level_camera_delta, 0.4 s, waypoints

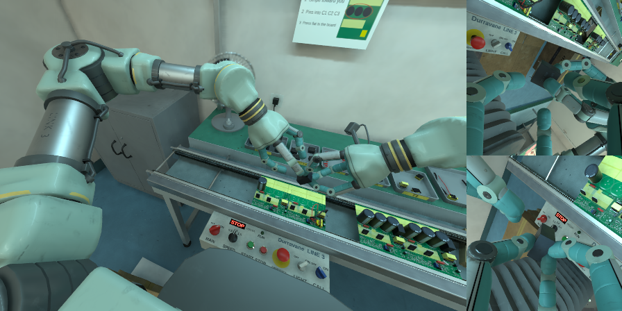R 201 333 283, -66 70 26, 65 71 -27, 11, tips 0 -19 146, 6 9 142, -5 9 142. L 157 306 301, 66 70 -27, 65 -35 67, 49, tips 0 33 146, 28 -16 146, -28 -16 146. Base. Head 22 42. Camera 671, 2 68 73, 100 -3 0

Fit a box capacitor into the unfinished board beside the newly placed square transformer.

R500500500500500500489t500522488i488487489m512486489 L501500497500500500501t500499500i500500500m500500500 B500500500 E500500
